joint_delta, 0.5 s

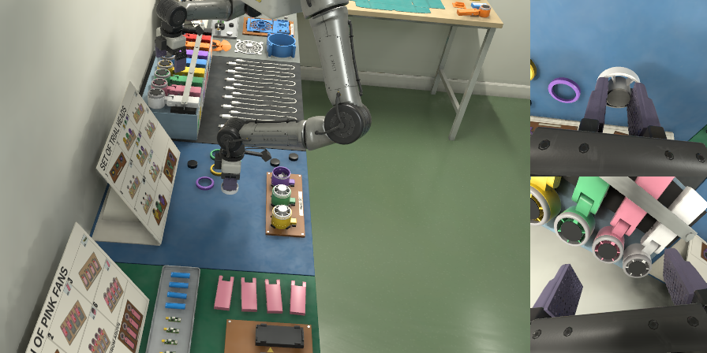R joints -40 6 0 140 0 -100 0, 150 -261 247, 0 -7 -100, -7 99 -7, 94. L joints 2 40 -60 106 22 -71 21, 232 206 92, 0 0 -100, 62 79 0, 25. Torso joints 640. Base. Camera 1015 1209 1182, -52 -57 -64, -78 62 9

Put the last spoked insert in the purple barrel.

R500500500500499500500500 L356546477578359537598475 B500500500
